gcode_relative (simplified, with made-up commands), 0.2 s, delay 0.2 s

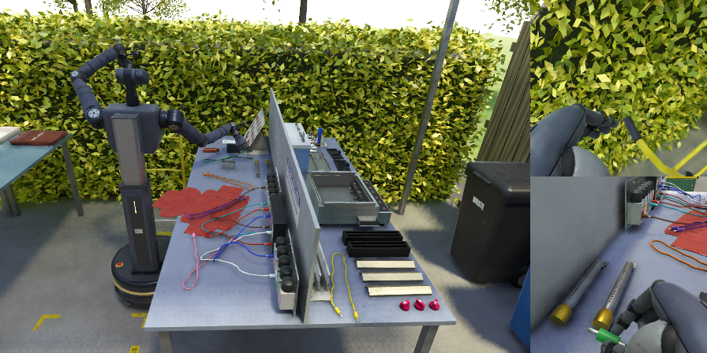R 423 -690 96, 1 -61 -79, -100 -5 3, 0, tips 19 36 124, 16 59 125, 6 45 63, -11 43 55, -22 42 50. L 530 142 584, 0 0 -100, -100 0 0, 96, tips 15 12 123, 21 -106 124, 4 -106 125, -13 -107 122, -28 -104 102. Base. Camera -1966 -629 1081, 89 -7 -45, -6 -100 4

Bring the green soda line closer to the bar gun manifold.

T1 G91 G1 X0.0 Y0.0 Z0.0 A0.0 B0.0 C0.0 S0.0
T2 G91 G1 X0.5 Y-0.5 Z0.3
